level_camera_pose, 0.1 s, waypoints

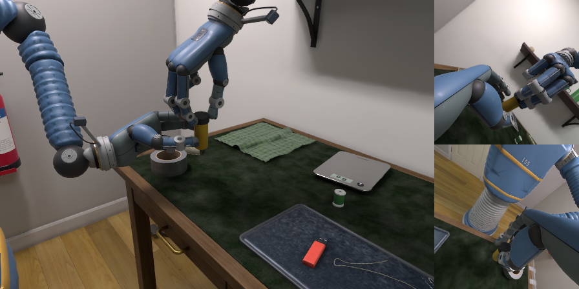R -42 248 776, 4 99 11, -88 8 -47, 31, tips 33 45 198, 42 104 200, 11 101 198, -19 69 90. L -61 310 787, 98 2 -18, -18 14 -97, 58, tips 27 -32 197, 42 -117 200, 12 -117 200, -19 -67 96. Camera 482, 0 40 92, 100 0 0
R490562444504599511412508453031t500500500i500500500m500500500r500500500 L485578447598502482482514403058t500500500i500500500m500500500r500500500

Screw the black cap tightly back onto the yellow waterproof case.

R492565450503600509440509420016t500530491i498484496m500489496r500500501 L470577449598502482482514403075t499508501i500491500m500491500r501502510
